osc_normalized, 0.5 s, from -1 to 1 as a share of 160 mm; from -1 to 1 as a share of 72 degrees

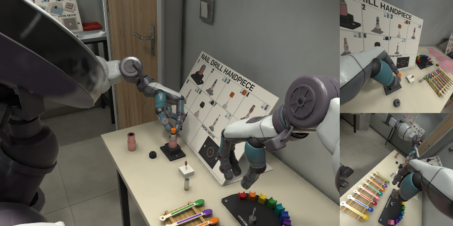R 543 -64 196, 1 -1 -100, 0 100 -1, 17, tips 21 39 153, 34 77 155, 9 77 154. L 616 296 96, -32 -70 -64, -94 34 9, 0, tips 22 -43 153, 24 -70 155, 9 -56 78. Camera 155 -376 628, 48 72 -51, 84 -55 1

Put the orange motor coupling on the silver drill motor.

[0.000, 0.000, 0.000, 0.000, 0.000, 0.000, 0.71, 0.000, 0.000, 0.000, 0.000, 0.000, 0.000, 0.000, 0.000, 0.000, 0.000, 0.000, -0.025, 0.000, 0.000, 0.000, 1.00, -0.009, 0.050, 0.012, -0.006, -0.047, 0.012, 0.000, 0.000, 0.000]
